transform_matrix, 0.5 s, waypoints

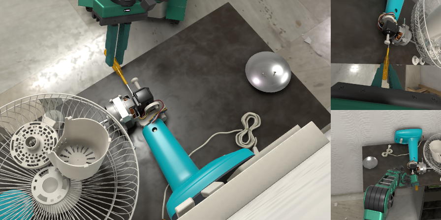R 974 156 36, 52 -11 -84, 56 -70 44, 17. Camera 1404 371 901, -34 -6 -94, -17 98 0
matrix: 0.641 0.561 0.524 0.974 0.705 -0.700 -0.114 0.156 0.303 0.443 -0.844 0.036; gripper: 0.017

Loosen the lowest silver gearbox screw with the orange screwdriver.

matrix: 0.523 0.227 0.821 0.974 0.844 -0.272 -0.463 0.161 0.118 0.935 -0.334 0.032; gripper: 0.008
